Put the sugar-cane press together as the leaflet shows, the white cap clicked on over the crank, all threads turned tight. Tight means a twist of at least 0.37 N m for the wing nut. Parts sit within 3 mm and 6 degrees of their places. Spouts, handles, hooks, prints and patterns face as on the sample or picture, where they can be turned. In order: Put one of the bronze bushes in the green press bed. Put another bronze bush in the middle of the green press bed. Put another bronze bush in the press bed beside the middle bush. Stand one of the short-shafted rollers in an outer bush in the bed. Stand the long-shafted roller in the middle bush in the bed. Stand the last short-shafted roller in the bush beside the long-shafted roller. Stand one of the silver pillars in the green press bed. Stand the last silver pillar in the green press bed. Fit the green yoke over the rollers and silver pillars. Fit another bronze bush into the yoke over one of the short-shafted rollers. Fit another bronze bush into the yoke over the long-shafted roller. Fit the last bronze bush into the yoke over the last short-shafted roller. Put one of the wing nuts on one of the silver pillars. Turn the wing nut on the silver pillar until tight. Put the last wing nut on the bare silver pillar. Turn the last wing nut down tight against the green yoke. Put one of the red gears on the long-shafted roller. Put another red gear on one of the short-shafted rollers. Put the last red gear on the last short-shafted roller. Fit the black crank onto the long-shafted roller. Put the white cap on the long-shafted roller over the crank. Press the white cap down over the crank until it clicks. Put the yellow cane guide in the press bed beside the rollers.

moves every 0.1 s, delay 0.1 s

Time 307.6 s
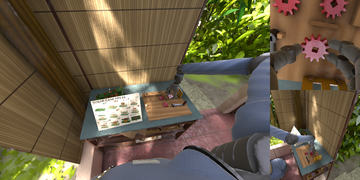C546 R599699419500600501473499596050t500463676i515536678m485535678e656556343 E487546

R446482498499495500500e476495523
R446482499500496500500e476496522
R446481499500496500500e475494523
R446483498500496500500e471495523
R445483498500496500500
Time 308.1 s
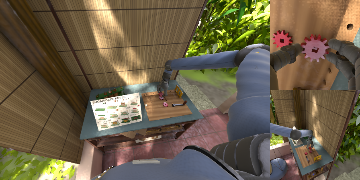C546 R571690419501600500465500594050t500463676i515536678m485535678e643551354 E487546

R446483498500495501500
R446482499500495501500e468495521
R446482499500496500500e465494522
R446482499500496500500e464495521
R447482498499496500500e462497520
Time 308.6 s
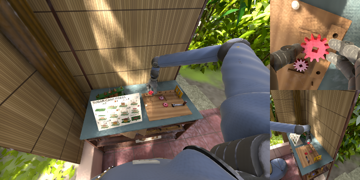C546 R542682418500600500457500591050t500463676i515536678m485535678e627548366 E487546

R446481499500496500500e462493519
R446482498500496500500e460495518
R446482498500495501500e461495516
R446483498500495501500e459495515
R446482499500496500500e458495514
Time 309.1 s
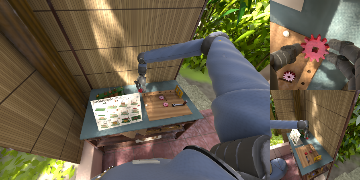C546 R513673418500600500450500587050t500463676i515536678m485535678e606544376 E487546

R446482498500496500500e456496513
R446482498500496500500e454496512
R446482498501495500500e454494510
R446483498501495500500e454495508
R446482498500496500500e452493506
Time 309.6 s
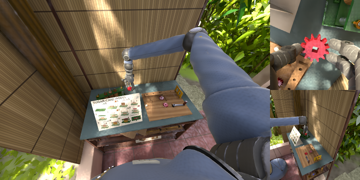C546 R484665418501600500443500582050t500463676i515536678m485535678e582540383 E487546

R446482498500496501500e448479503
R447484498501496501500e447480501
R449483499501497500500e451490500
R455486498500497500500e457500500
R461489499500497501500e463501499
